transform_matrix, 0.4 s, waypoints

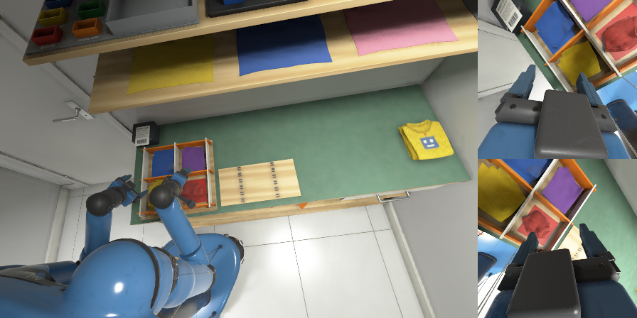R 403 -150 203, 51 2 -86, 69 -60 40, 84. L 399 52 204, 51 1 -86, -67 -63 -40, 83. Base. Camera 114 -455 1044, 39 7 -92, -7 -99 -11
right matrix: 0.511 0.693 0.509 0.403 0.799 -0.602 0.018 -0.150 0.319 0.397 -0.861 0.203; gripper: 0.084
left matrix: 0.541 -0.666 0.513 0.399 -0.779 -0.627 0.007 0.052 0.317 -0.403 -0.858 0.204; gripper: 0.083
base: 0.000 0.000 0.000

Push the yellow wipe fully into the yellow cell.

right matrix: 0.529 0.667 0.524 0.395 0.778 -0.628 0.013 -0.157 0.338 0.401 -0.852 0.205
left matrix: 0.559 -0.639 0.529 0.392 -0.758 -0.652 0.014 0.048 0.336 -0.409 -0.849 0.206
